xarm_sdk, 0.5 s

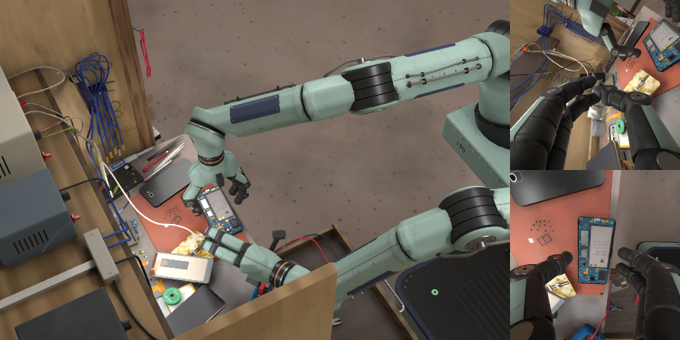R 739 -380 47, 0 0 -100, -100 4 0, 77, tips 0 -51 177, 15 49 178, -15 49 178. L 821 -227 150, 46 -88 -15, -46 -8 -89, 0, tips 0 8 175, 15 -7 177, -15 0 175. Camera 1133 664 1650, -26 -54 -80, -88 47 -3
right.set_servo_cartesian([738.9, -380.2, 47.1, 179.7, 0.1, -92.2])
right.set_gripper_position(431)
right.move_thumb(0.0, -50.7, 176.7)
right.move_index(15.2, 48.8, 177.8)
right.move_middle(-15.2, 49.4, 177.8)
left.set_servo_cartesian([820.6, -227.2, 150.2, -99.9, -26.0, -148.1])
left.set_gripper_position(0)
left.move_thumb(0.0, 8.3, 175.3)
left.move_index(15.2, -6.7, 177.0)
left.move_middle(-15.2, 0.2, 174.9)

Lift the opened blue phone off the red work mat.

right.set_servo_cartesian([740.1, -378.6, 26.8, 179.6, 0.1, -90.4])
right.set_gripper_position(433)
right.move_thumb(0.0, -51.0, 176.7)
right.move_index(15.2, 49.2, 177.8)
right.move_middle(-15.2, 49.0, 177.8)
left.set_servo_cartesian([820.5, -227.2, 150.3, -99.9, -26.0, -148.1])
left.move_thumb(0.0, -16.7, 161.4)
left.move_index(15.2, 24.0, 157.3)
left.move_middle(-15.2, 17.3, 165.2)
